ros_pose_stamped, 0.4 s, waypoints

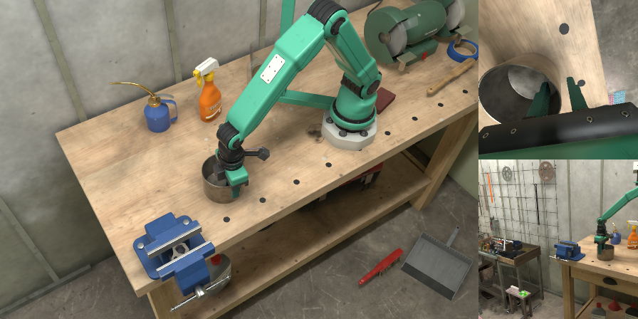R 348 -297 66, 0 0 -100, 80 60 0, 30. Camera 1057 -116 1119, -61 -14 -78, -22 97 0
pose: {position: {x: 0.3476, y: -0.2968, z: 0.0664}, orientation: {x: -0.448, y: -0.894, z: -0.001, w: 0.003}}
gripper: {position: 0.0303}

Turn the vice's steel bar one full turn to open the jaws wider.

pose: {position: {x: 0.3618, y: -0.2904, z: 0.1229}, orientation: {x: -0.440, y: -0.898, z: 0.004, w: -0.008}}
